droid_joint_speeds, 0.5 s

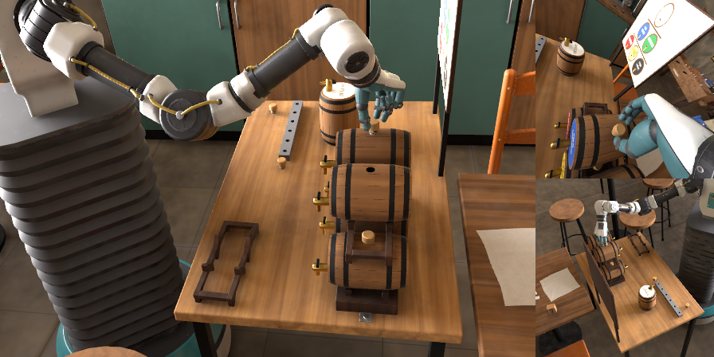R joints 47 50 71 60 -91 -31, 530 -544 292, -1 0 -100, 94 35 -1, 30, tips 15 24 124, 24 69 125, 6 69 125, -10 41 63, -22 40 56. Torso joints 369. Base. Camera -51 -1364 918, 30 74 -60, 89 -44 -10

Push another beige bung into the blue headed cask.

[0.02, 0.01, 0.00, 0.00, -0.02, 0.01, 0.88, 0.000, 0.013, 0.000, 0.000, -0.018, 0.000, 0.000, -0.013, 0.000, 0.000, -0.001, 0.002, 0.000, -0.002, 0.004, 0.000, 0.000, 0.000, 0.000]
